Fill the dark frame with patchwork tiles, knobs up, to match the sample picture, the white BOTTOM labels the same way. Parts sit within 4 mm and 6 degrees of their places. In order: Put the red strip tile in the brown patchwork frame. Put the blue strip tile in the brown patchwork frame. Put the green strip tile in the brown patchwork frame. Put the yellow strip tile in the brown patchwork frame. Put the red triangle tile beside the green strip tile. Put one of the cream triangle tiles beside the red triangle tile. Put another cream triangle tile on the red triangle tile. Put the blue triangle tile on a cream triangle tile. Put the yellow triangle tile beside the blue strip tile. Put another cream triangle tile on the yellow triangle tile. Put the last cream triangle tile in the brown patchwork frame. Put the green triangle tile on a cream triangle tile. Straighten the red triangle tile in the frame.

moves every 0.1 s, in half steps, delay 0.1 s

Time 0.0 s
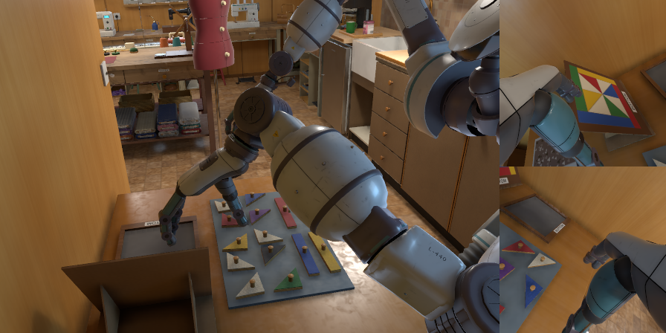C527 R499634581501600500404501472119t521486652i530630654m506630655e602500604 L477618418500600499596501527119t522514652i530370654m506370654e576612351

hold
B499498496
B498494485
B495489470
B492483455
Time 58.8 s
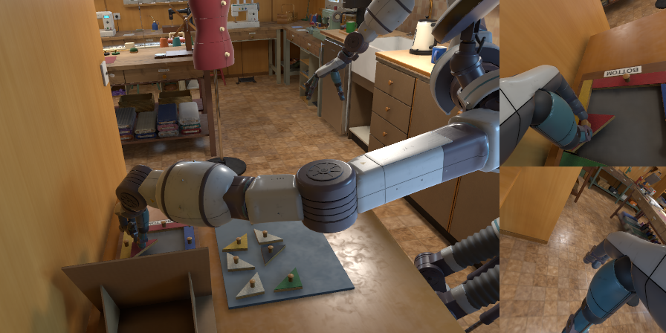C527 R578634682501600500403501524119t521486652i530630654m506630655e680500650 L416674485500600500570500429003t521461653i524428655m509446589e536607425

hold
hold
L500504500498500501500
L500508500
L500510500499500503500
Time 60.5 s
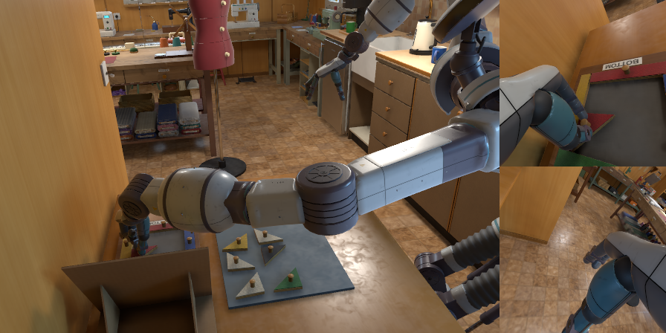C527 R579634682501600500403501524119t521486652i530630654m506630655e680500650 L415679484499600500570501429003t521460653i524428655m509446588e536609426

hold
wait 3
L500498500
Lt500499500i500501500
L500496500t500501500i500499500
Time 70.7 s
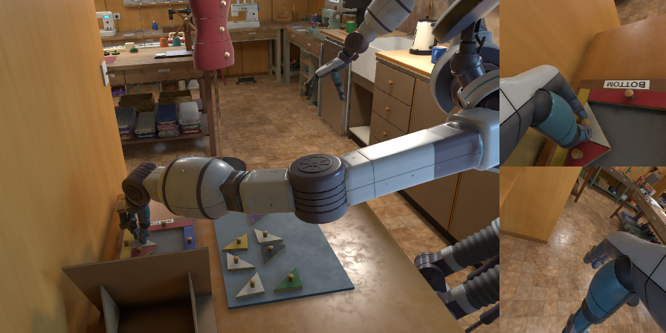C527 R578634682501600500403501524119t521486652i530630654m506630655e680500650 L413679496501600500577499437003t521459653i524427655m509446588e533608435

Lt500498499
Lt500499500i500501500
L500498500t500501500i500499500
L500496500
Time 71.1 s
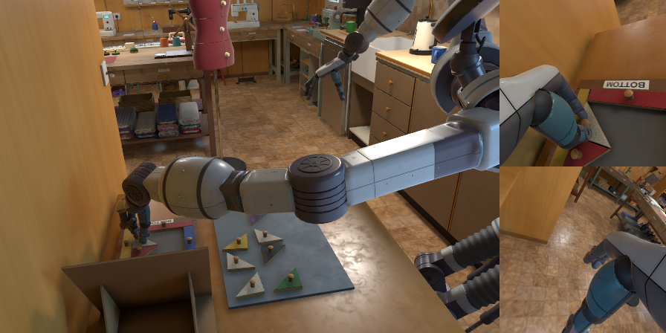C527 R578634682501600500403501524119t521486652i530630654m506630655e680500650 L413679497501600500577499437003t521460653i524427656m509446588e533608435

Lt500501500i500499500
L500496500t500501500i500499500
L500494500t500503500i499497500
L500482500t500506500i499492500m500500502
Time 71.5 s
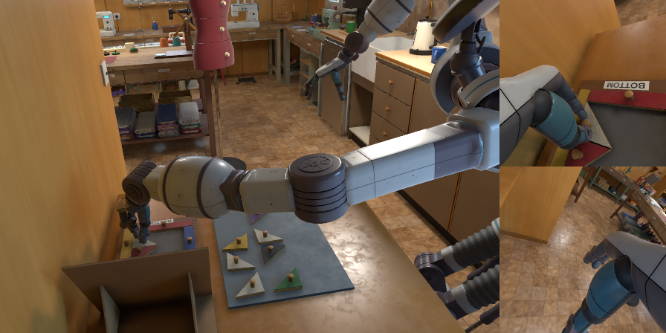C527 R578634682501600500403501524119t521486652i530630654m506630655e680500650 L413678497501600500577499437005t521461653i524426655m509446588e533608434

L504470500499500503500t500504500i499493500m500500503
L527454500t500501500
L554450500500502500500i500499500m500500503
L586460502e533466410
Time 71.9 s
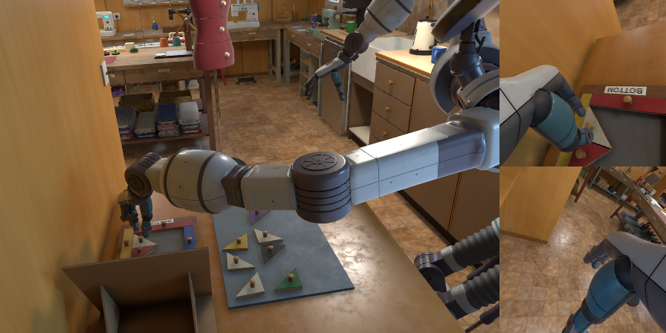C527 R578635682501600500403501524119t521486652i530630654m506630655e680500650 L416671497500600499577500437013t521465653i523419655m509446591e534605430

L609480504500504500500e542472401
L623496504e547480403
L623500504501504497500e548488413
L623500504e548490422
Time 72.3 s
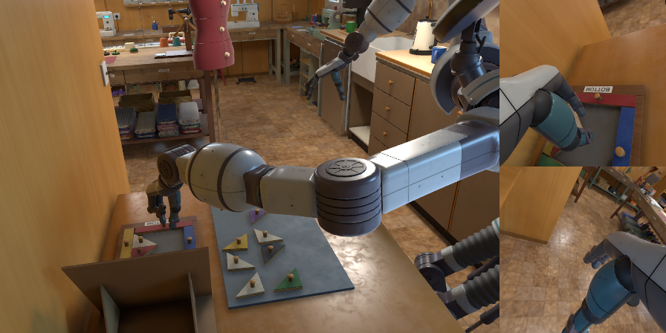C527 R578634682500600500403500524119t521486652i530630654m506630655e680500650 L441667498498600499576500435012t521465653i523418655m509446593e545598406

L623502504501504497500e547492429
L623500504501506497500e549492433
L623502504e547494441
L623500504500504496500e547498445
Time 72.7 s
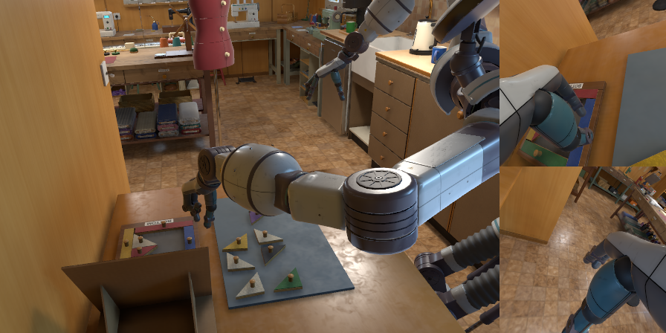C527 R578634682500600500403501524119t521486652i530630654m506630655e680500650 L463667498498600499574501433012t521465653i523418655m509446593e553597395

L623500505500504496500e545498451
L623502505501504497500e543496456
L619504505501504497500
L605510504
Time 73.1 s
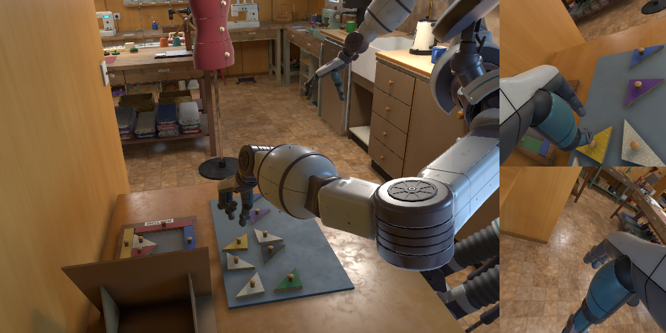C527 R578634682500600500403501524119t521486652i530630654m506630655e680500650 L488667499499600499573500431012t521465653i523418655m509446593e562596384

L586518502
L556526501499502498500
L532528502
L514520502
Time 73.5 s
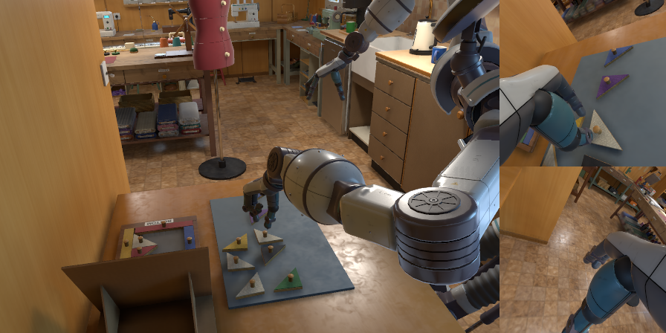C527 R579634682500600500403500524119t521486652i530630654m506630655e680500650 L504670500499600499572500430012t521465653i523418655m509446593e569598378

hold
L500500500
hold
L500502500
L498508501
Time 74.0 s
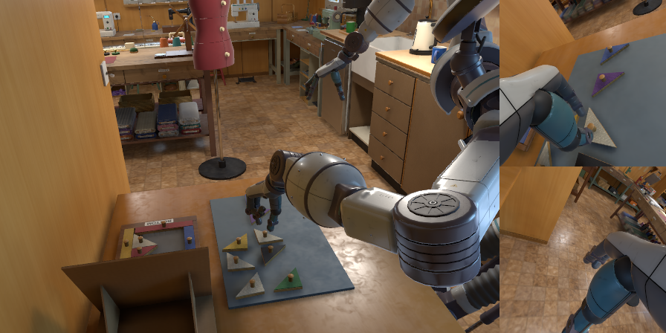C527 R578634682501600500403501524119t521486652i530630654m506630655e680500650 L505672500500600499572500430012t521465653i523418655m509446593e569599378

L498516501
L500524500e496502504
L500528500
L500526500
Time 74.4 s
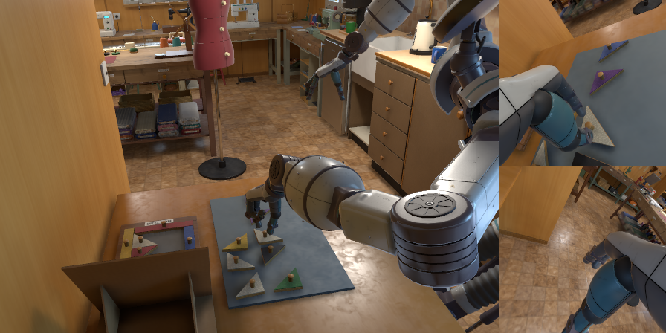C527 R578634682501600500403501524119t521486652i530630654m506630655e680500650 L505677500500600499572500430012t521465653i523418655m509446593e568600379

L500518500
L501510502
hold
hold
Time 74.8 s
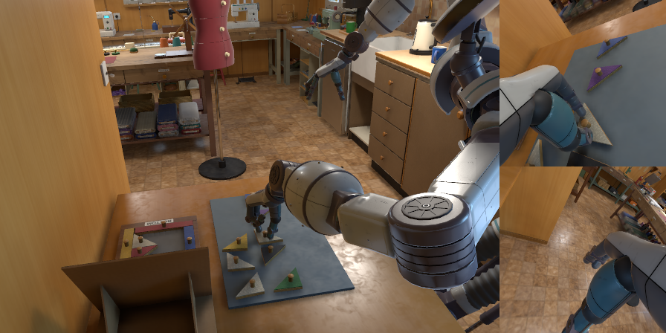C527 R578634682501600500403501524119t521486652i530630654m506630655e680500650 L505679500500600499572500430012t521465653i523418655m509446593e568601379

hold
Lt500496500i500506500
Lt500494500i501507500
Li501508500
Lt500495500i501508500
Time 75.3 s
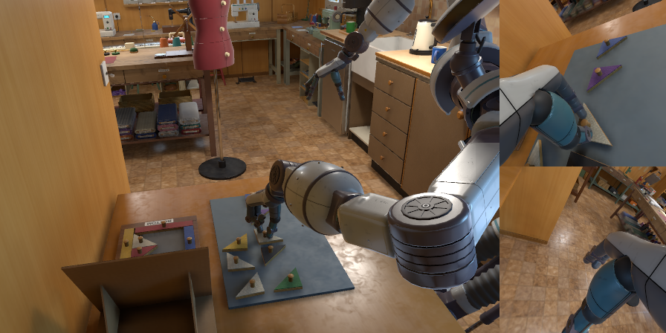C527 R578634682501600500403501524119t521486652i530630654m506630655e680500650 L505679500500600499572500430004t521460653i524425656m509446593e568601379

Lt500495500i501507500
Lt500498499i500504498
Li501504498m500500498
Lm500500497
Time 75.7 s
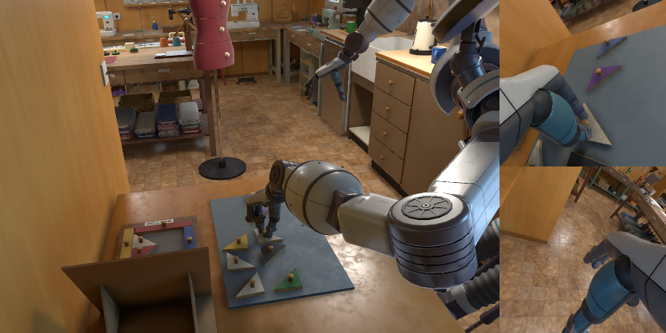C527 R578634682501600500403501524119t521486652i530630654m506630655e680500650 L505679500500600499572500430003t521460654i524428655m509446592e568601379

Lt501497499m500500497
Li500503499m500500498
hold
L499490498
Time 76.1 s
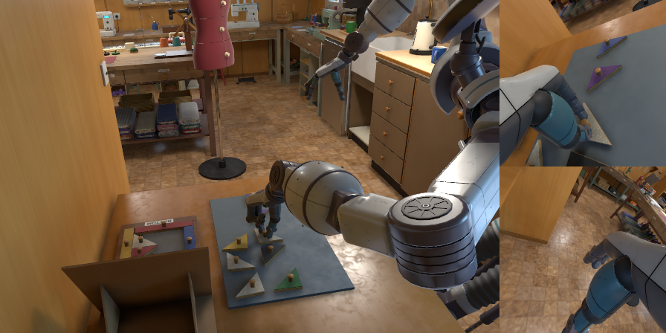C527 R578634682501600500403501524119t521486652i530630654m506630655e680500650 L505679500500600499572500430003t521460653i524428655m509446589e568601379

L499472498502500499500
L492450497502496499500
L477432494502490499500
L452434488500476500500e490474507
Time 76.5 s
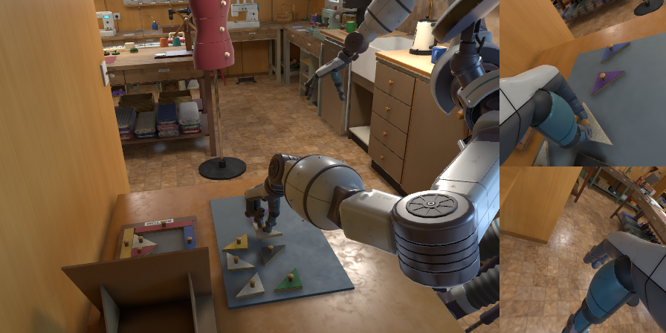C527 R578634682501600500403501524119t521486652i530630654m506630655e680500650 L503670500500600500574500432003t522460653i524428655m509446589e569598378

L427452483499460498500
L410474480499448498500
L402492478500442500500
L401500476498442501500
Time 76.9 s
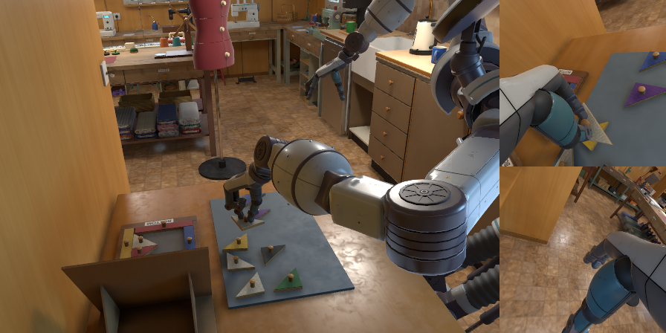C527 R578634682501600500403501524119t521486652i530630654m506630655e680500650 L486663495501600501592499461003t522460653i524428655m509446589e564596383

L403502477496442502500e454502547
L404502479496442502500e453498550
L404502479496442502500e452500555
L403502477496442502500e452504560
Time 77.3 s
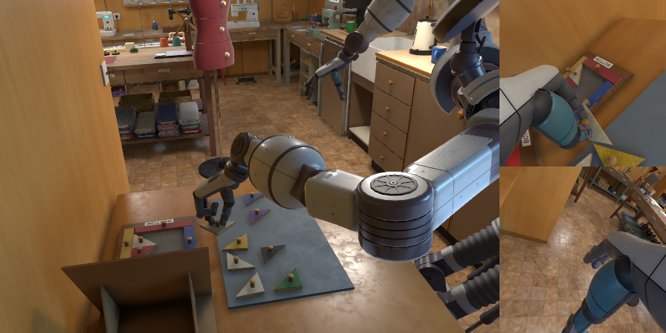C527 R578634682501600500403501524119t521486652i530630654m506630655e680500650 L466664491502600501600498500003t522460653i524428655m509446589e554597393

L403502477497442504500e452504564
L403500477497442504500e449502572
L404502479496444502500
L403504479498444501500
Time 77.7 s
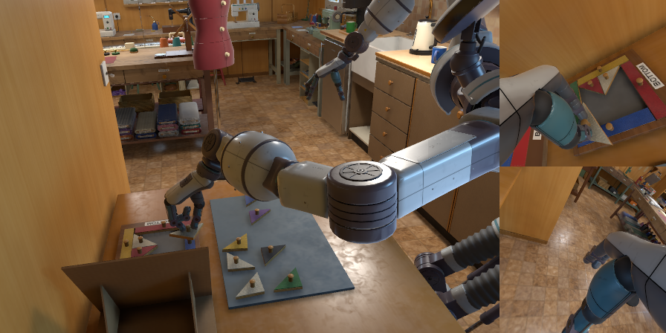C527 R578634682501600500403501524119t521486652i530630654m506630655e680500650 L449664486501600501593499536003t522460653i524428655m509446589e547597403

L402508478498442501500
L411520479496448502500e455510594
L428536485496460502500e464514585
L450546489496476502500e476520563
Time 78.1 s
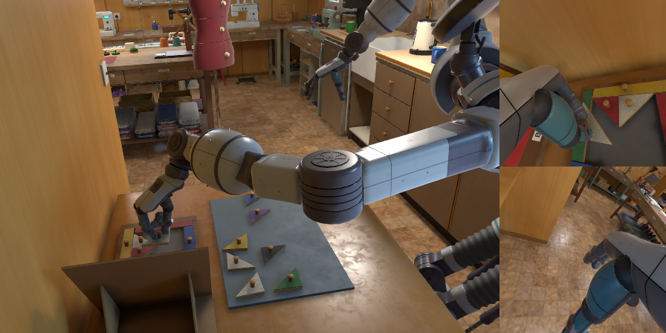C527 R578634682501600500403501524119t521486652i530630654m506630655e680500650 L430666482502600501574498567003t522460653i524428655m509446589e537599421

L474546493497488504500e488522535
L489536496
L497518499
hold
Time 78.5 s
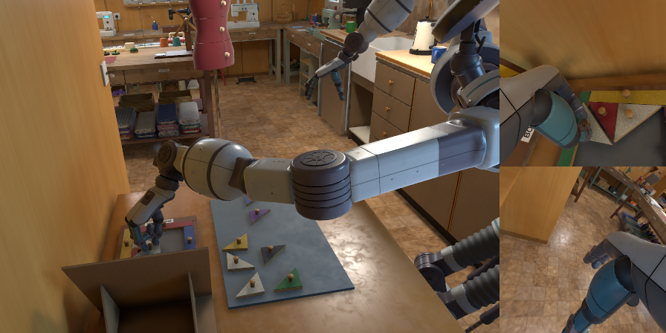C527 R578634682501600500403501524119t521486652i530630654m506630655e680500650 L425674481500600500568499573003t522460653i524428655m509446589e534603430

hold
L500502500500502500500
L498504496499506498500
L497508495496508497500
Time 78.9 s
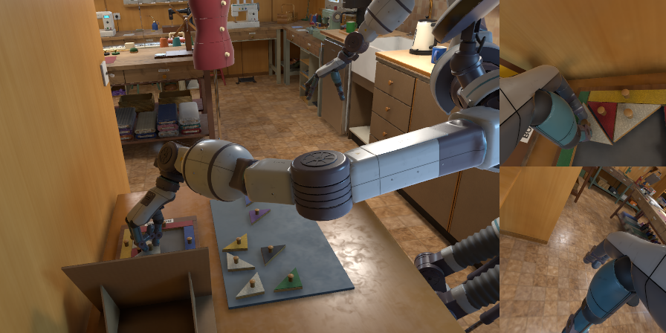C527 R578634682501600500403501524119t521486652i530630654m506630655e680500650 L425674480501600500569500572003t522460653i524428655m509446589e534604430

L498510496497506499500
L500510500500504500500
L500510500
L500510500
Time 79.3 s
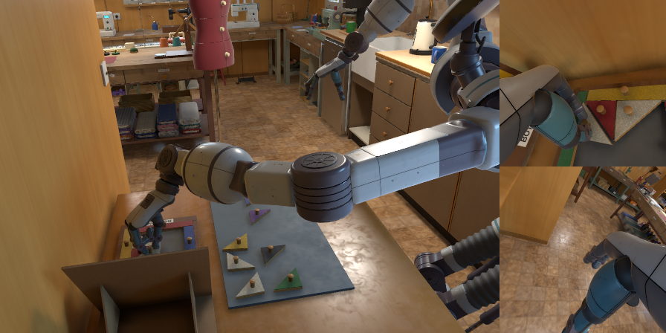C527 R578634682501600500403501524119t521486652i530630654m506630655e680500650 L425676480501600499572500570003t522460653i524428655m509446589e534604429

L496508497
L493504495
L490504494
L494506496
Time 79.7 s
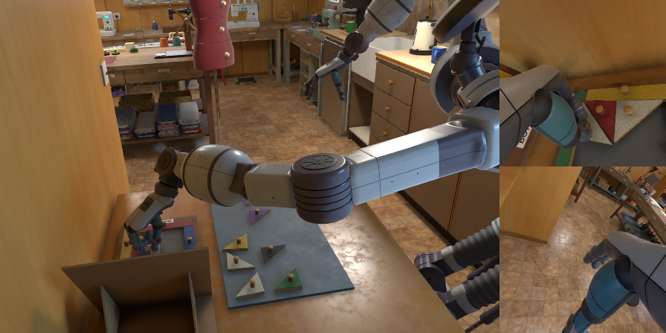C527 R578634682501600500403501524119t521486652i530630654m506630655e680500650 L424678479501600499572500570003t522460653i524428655m509446589e534605430

L497506499
L499506498
L499506498
L500508500
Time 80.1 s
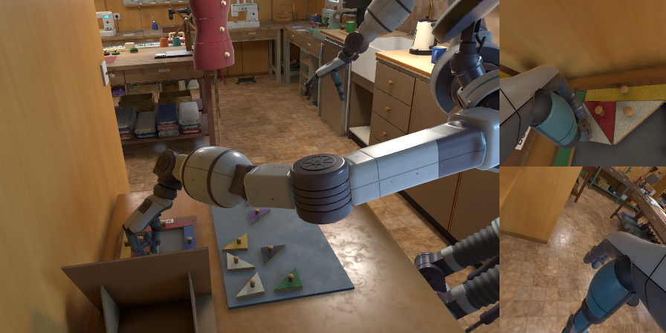C527 R578634682501600500403501524119t521486652i530630654m506630655e680500650 L423679479501600499572500570002t522460653i524428655m509446589e534606430

L500500500
hold
hold
hold
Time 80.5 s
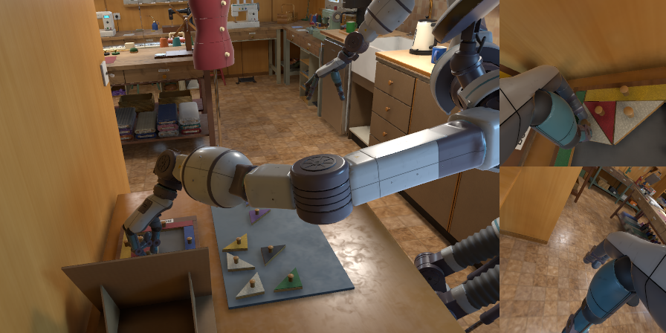C527 R578634682501600500403501524119t521486652i530630654m506630655e680500650 L423679479501600499572500570002t522460653i524428655m509446589e534606430

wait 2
Li500502500m500500499
L500498500t500499500i500501500
Lt500501500i500500499m500500501
L500496500i500500499m500500501
Lt500501500i500499500
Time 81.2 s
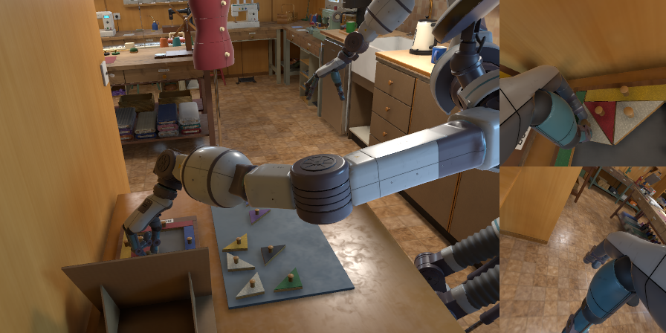C527 R578634682501600500403501524119t521486652i530630654m506630655e680500650 L423679479501600499572500570004t521461653i524427655m509446589e534606430

L500494500t500501500i500498500
L500482500t500502500i499497500
L504466503503500501500t500506500i499493500m500500501
L518450518503502501500t500504500i499493500m500500502
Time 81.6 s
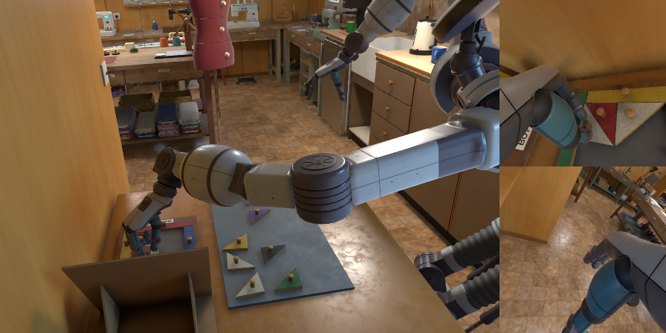C527 R578634682501600500403501524119t521486652i530630654m506630655e680500650 L423675479501600500572500570009t521464653i524424655m509446589e535605429

L535446538501504502500t500502500m500500503
L558458567500508500500t500499500e502478490
L575480583499510498500e500486496
L583494590499510498500e497494504
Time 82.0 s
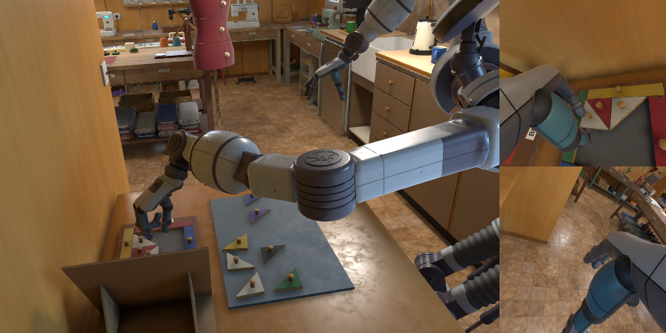C527 R579634682501600500403501524119t521486652i530630654m506630655e680500650 L432667488500600500574500567013t521465653i523419655m509446592e535601427

L584500592499510498500e497502508
L584500592501512497500e496502513
L584500592501512497500e494504519
L584500592501510497500e491504527
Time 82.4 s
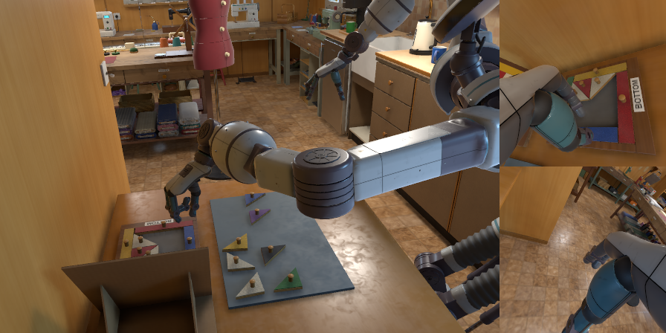C527 R578634682501600500403501524119t521486652i530630654m506630655e680500650 L451666509499600500580500560012t521465653i523419655m509446592e534601428

L586500596499510498500e488504535
L585502594499512498500e487502540
L585502594499512498500e487506545
L585500594501512497500e487506549
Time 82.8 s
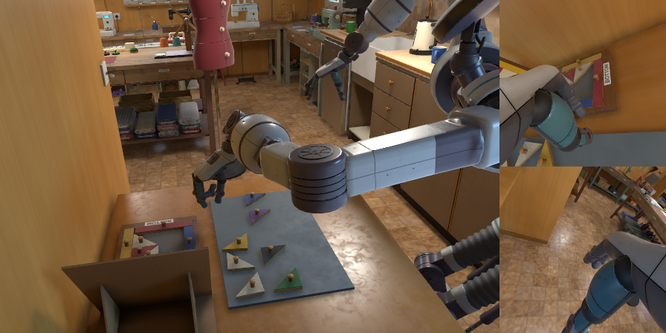C527 R578634682501600500403501524119t521486652i530630654m506630655e680500650 L467666526499600500584501554012t521465653i523419655m509446592e533602434

L585500594501510497500e487510555
L584500592499510498500e487508560
L581502591499512498500e487508564
L573510580499510498500e490510556
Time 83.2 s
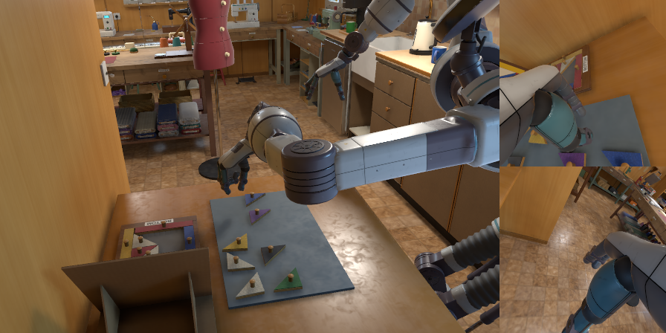C527 R578634682501600500403501524119t521486652i530630654m506630655e680500650 L484666546500600500588500548012t521465653i523419655m509446592e530603444

L559516564499508498500e494514550
L539524543e497516535
L521528525e499514521
L509522509502500499500
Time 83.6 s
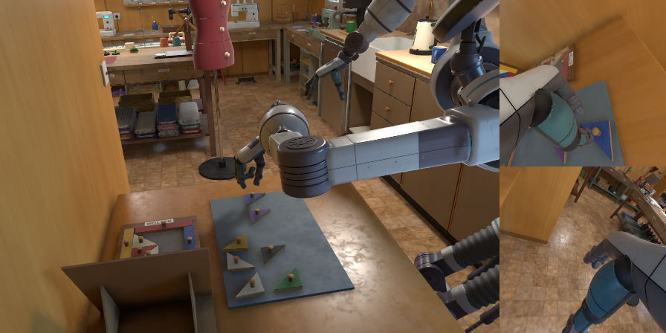C527 R578634682501600500403501524119t521486652i530630654m506630655e680500650 L495671558500600499590500544012t521465653i523419655m509446592e529606456

hold
L500500500
hold
hold
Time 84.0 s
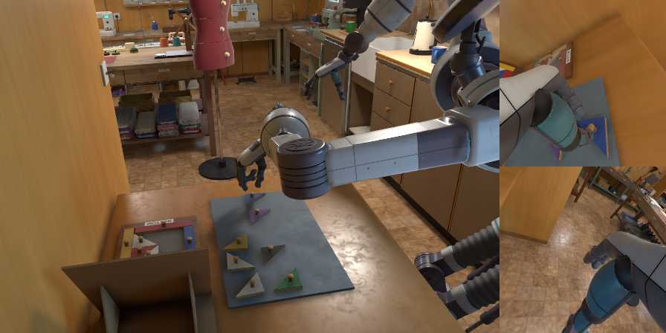C527 R578634682501600500403501524119t521486652i530630654m506630655e680500650 L496672558500600500590500544012t521465653i523419655m509446592e529607456

L500508500
L500516500
L502526499
L500528500
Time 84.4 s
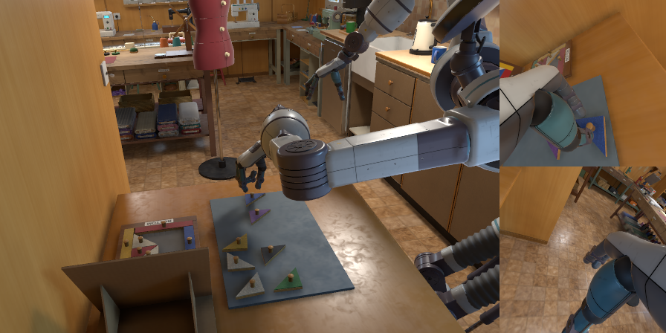C527 R578634682501600500403501524119t521486652i530630654m506630655e680500650 L496675558500600500590500544012t521465653i523419655m509446592e529609456

L500526500
L500518500
hold
hold
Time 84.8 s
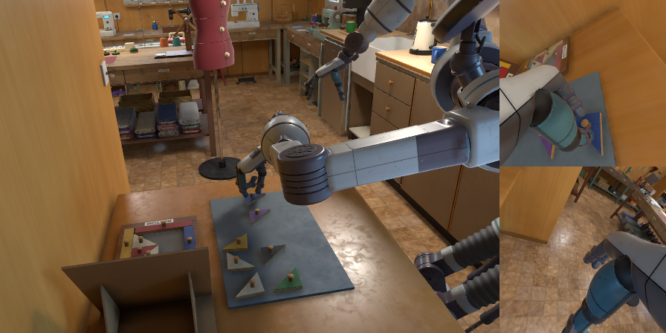C527 R578634682501600500403501524119t521486652i530630654m506630655e680500650 L496679558500600500590500544012t521465653i523419655m509446592e529611457

L500500500
hold
Lt500497500i500502500
Lt500494500i500505500
hold
Lt500495500i501505500
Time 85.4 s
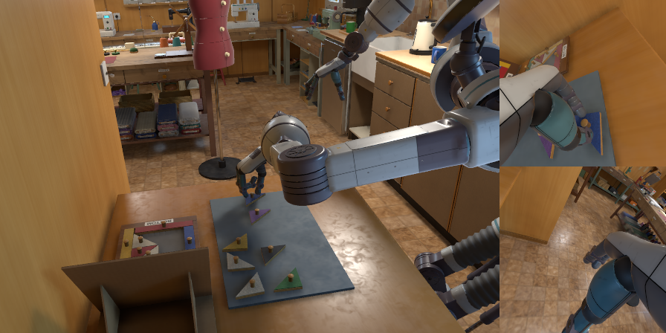C527 R578634682501600500403501524119t521486652i530630654m506630655e680500650 L496679558500600500590500544009t521462653i523421655m509446592e529611456

Lt500495500i501505500
Lt500495500i501505500
Lt500498499i500502499
Li500502499m500500498
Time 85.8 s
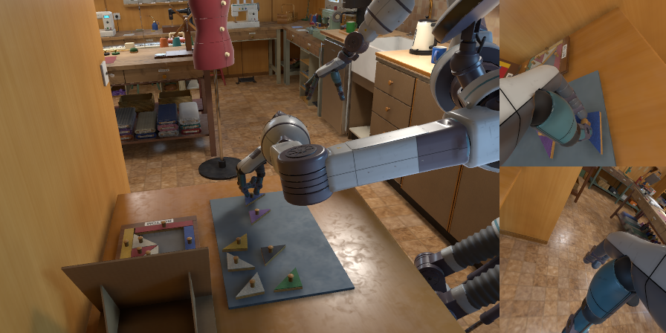C527 R578634682501600500403501524119t521486652i530630654m506630655e680500650 L496679558500600500590500544002t521458654i524425656m509446592e529611456

Lm500500497
Lm500500497
Lm500500498
hold
hold
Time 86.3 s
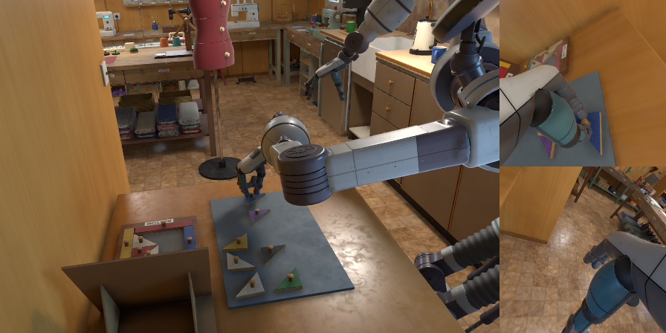C527 R578634682501600500403501524119t521486652i530630654m506630655e680500650 L496679558500600500590500544002t521458653i524425655m509446589e529611456

L500480500
L496458497498502501500e496472500
L483436488498508501500e496456482
L465430475500516500500e499452458
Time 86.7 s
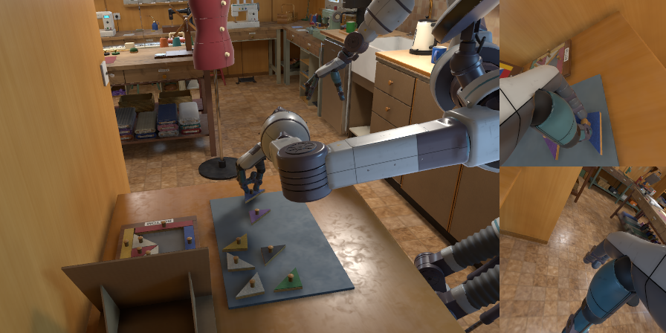C527 R578634682501600500403501524119t521486652i530630654m506630655e680500650 L495673558500600500591500542002t521458653i524425655m509446589e529609456

L434444453502534499500e508458422
L410468436502550499500e517468400
L394486423502558499500e525478389
L392496422502560499500e529488396
